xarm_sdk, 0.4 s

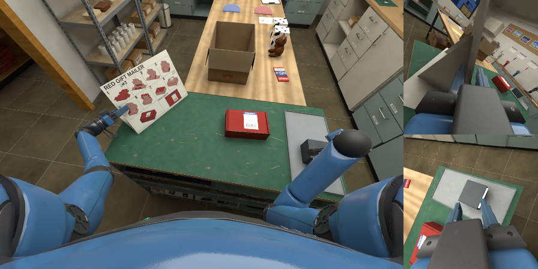R 380 -523 240, 37 -56 -74, -91 -37 -17, 45. L 657 406 146, 76 -66 0, -57 -66 49, 28. Base. Head 0 58. Camera 99 -1 769, 53 0 -85, 0 -100 0
right.set_servo_cartesian([380.0, -522.9, 239.6, -167.1, -40.2, -76.2])
right.set_gripper_position(405)
left.set_servo_cartesian([657.1, 405.7, 146.3, 90.1, -60.8, 48.9])
left.set_gripper_position(256)
base.move(0.0, 0.0, 0.0)
head.move(0.0, 58.0)

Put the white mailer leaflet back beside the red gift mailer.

right.set_servo_cartesian([380.2, -522.1, 239.9, -167.1, -40.3, -76.2])
left.set_servo_cartesian([670.8, 394.8, 146.3, 90.2, -60.8, 49.4])
left.set_gripper_position(229)
